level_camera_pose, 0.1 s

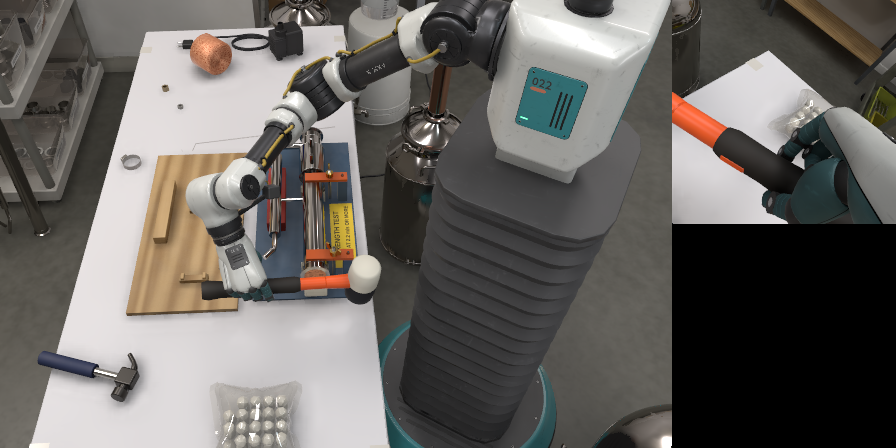R -136 974 670, 19 98 10, 32 3 -95, 10, tips 16 26 125, 20 57 124, 7 46 60, -10 44 55, -22 42 51. Base. Camera 1870, 0 76 66, 100 0 0
R466743418519598510532503405010t500500500i500500500m500500500r500500500l500500500 B500500500

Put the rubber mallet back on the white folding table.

R466752418521597511532503405000t494532488i500480490m500499503r500499501l501499501
